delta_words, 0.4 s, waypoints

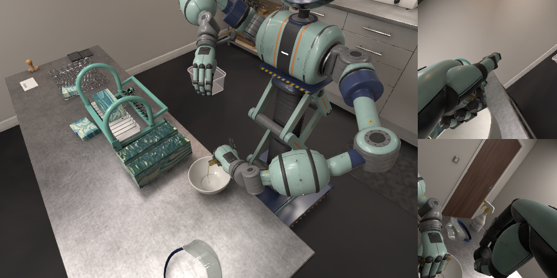R -38 470 653, -6 91 -42, -17 -42 -89, 16, tips 16 27 125, 20 60 126, 4 56 125, -12 52 122. L -9 710 562, -30 86 42, 42 51 -75, 0, tips 69 -94 80, 22 -33 68, 5 -32 67, -12 -30 62. Camera 775, -5 73 69, 100 7 0

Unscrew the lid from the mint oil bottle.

R right 0 close 15t500515496i500489496m500497499r500500500 L right 9 up 6 away 4 tipaway 5 tipright 9t496498499i501497493m500496492r500498495
